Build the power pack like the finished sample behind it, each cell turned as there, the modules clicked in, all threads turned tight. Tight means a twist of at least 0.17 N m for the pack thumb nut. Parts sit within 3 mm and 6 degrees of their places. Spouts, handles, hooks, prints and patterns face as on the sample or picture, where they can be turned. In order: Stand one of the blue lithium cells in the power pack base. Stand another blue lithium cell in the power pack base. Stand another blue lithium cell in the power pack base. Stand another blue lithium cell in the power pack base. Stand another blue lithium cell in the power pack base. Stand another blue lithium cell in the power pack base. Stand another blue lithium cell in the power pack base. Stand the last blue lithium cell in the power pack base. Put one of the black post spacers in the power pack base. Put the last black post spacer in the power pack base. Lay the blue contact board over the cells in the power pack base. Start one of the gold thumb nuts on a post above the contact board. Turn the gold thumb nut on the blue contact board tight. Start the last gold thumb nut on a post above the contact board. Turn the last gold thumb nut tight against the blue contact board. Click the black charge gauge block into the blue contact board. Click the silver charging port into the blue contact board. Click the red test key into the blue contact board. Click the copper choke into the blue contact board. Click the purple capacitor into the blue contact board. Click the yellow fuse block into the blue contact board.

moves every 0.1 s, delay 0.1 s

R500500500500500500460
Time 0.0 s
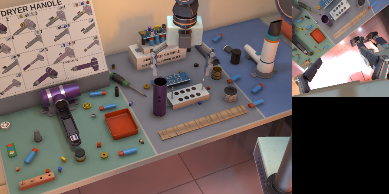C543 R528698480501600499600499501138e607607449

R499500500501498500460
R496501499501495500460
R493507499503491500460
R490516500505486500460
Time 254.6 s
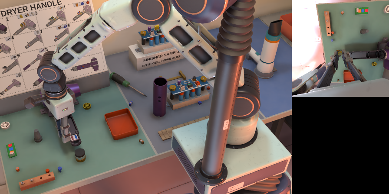C543 R438749468500600500445500584016e506626462

R530459521499518499500
R534465525499518499500
R537470529500518499500
R541475531500519499500
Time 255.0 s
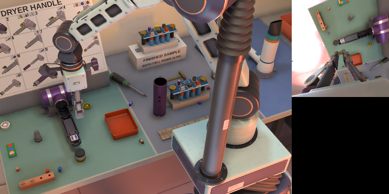C543 R451731478500600500470500595016e522615462

R543481531500519499500
R543486532500518499500
R544490533500518499500
R544493533500518499500
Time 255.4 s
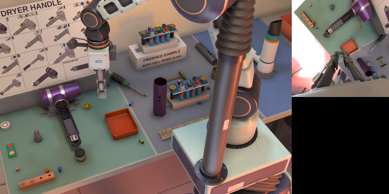C543 R470723492500600500498500600016e538608463

R545496534500518499500
R544498534500518499500
R545500534500518499500
R545502533500518499500
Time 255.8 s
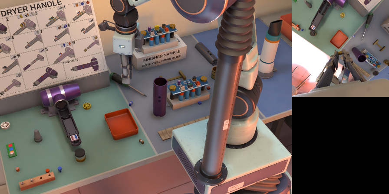C543 R489722507500600499526501597016e549605463

R546504534501519499500
R544505533501518499500
R544507533500518499500
R544510533500518499500
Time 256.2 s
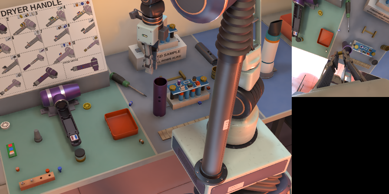C543 R509723522500600499552501586016e554604464

R543514533501518499500
R542517532501518500500
R540523530501518500500e485506521
R538530528501518499500
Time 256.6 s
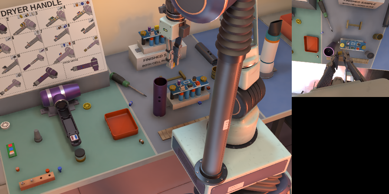C543 R528730536499600499573501568016e553605470

R531537524501518499500
R523543518501517499500
R515542511501515499500
R506532505500510500500
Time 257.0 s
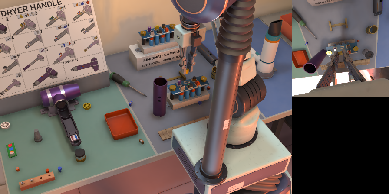C543 R540747545500600498589500546016e544611484

R501520501500506500500
R500510500
R499504499
hold
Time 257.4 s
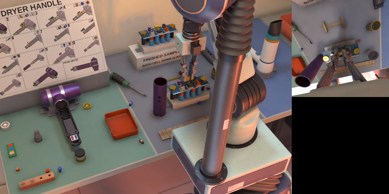C543 R541755545500600498592500539016e540615492

R500501500
hold
hold
hold
R500502501501500501500
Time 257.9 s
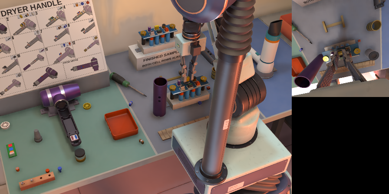C543 R541755545500600498592500540016e540615492

R500504501502500501500
R500505500
R500505500
R500505500
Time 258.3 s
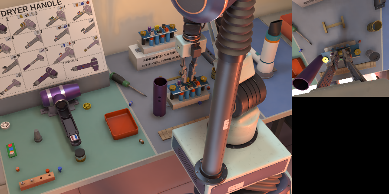C543 R541757546499600500592500540016e540616493

R500506500
R500509500
R500512500
R500515500
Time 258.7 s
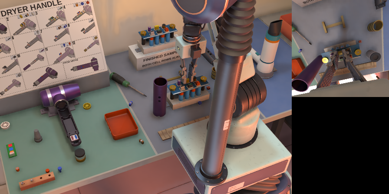C543 R541758546499600500592500540016e540616494

R500517500
R500518500
hold
hold
R500510500
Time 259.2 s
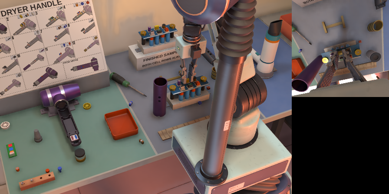C543 R541758546499600501592501540016e540616494

R500503500
R500501500
R500499500
hold
hold
